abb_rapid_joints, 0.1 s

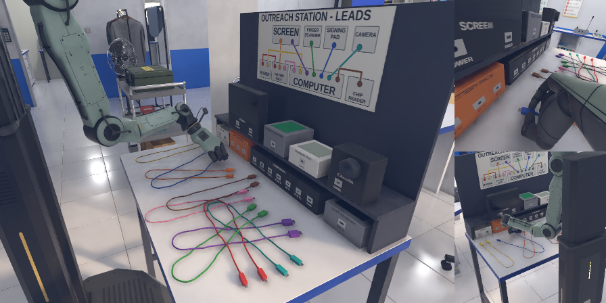R joints -29 4 87 -44 -82 119, 581 100 23, 44 8 -89, 19 -98 0, 1, tips 23 41 128, 24 69 131, 8 52 81, -13 49 72. Torso joints 736. Camera 172 -937 566, 35 84 -42, 92 -39 -1
MoveAbsJ [-28.8,4.3,87.3,-43.6,-82.1,119.4], vmax, fine, tool0;
g_MoveTo 0.6;
Set_thumb [22.5,40.8,128.0];
Set_index [24.3,68.7,130.8];
Set_middle [8.1,52.4,81.1];
Set_ring [-13.3,49.0,72.3];
Set_torso [735.9];

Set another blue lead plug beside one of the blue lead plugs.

MoveAbsJ [-32.5,0.6,91.9,-42.9,-79.8,115.6], vmax, fine, tool0;
g_MoveTo 0.0;
Set_thumb [24.5,54.8,121.0];
Set_index [27.3,55.7,122.8];
Set_middle [8.1,52.4,77.1];
Set_ring [-13.3,50.0,69.3];
